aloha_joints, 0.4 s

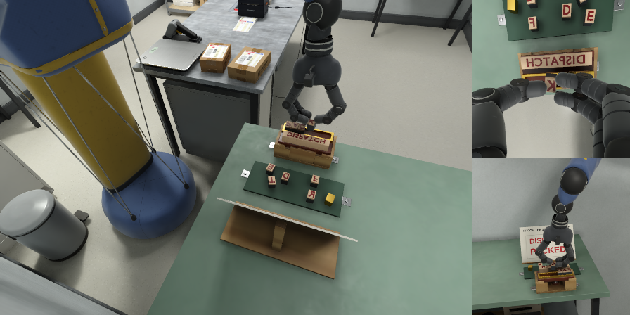R joints 109 -8 -130 79 -60 16 -10, 842 152 115, 16 -15 -98, -98 -11 -14, 10, tips 0 -18 159, 15 15 160, -15 15 160. Torso joints 757. Base. Camera 989 -376 589, -40 51 -76, 82 57 -5
[1.905, -0.142, -2.260, 1.375, -1.044, 0.286, -0.168, 0.07, 0.000, -0.018, 0.159, 0.015, 0.015, 0.160, -0.015, 0.015, 0.160, 0.757, 0.000, 0.000, 0.000]

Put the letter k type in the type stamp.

[1.828, -0.126, -2.186, 1.259, -1.139, 0.374, -0.433, 0.00, 0.000, -0.011, 0.155, 0.015, 0.010, 0.157, -0.015, 0.010, 0.157, 0.756, 0.000, 0.000, 0.000]
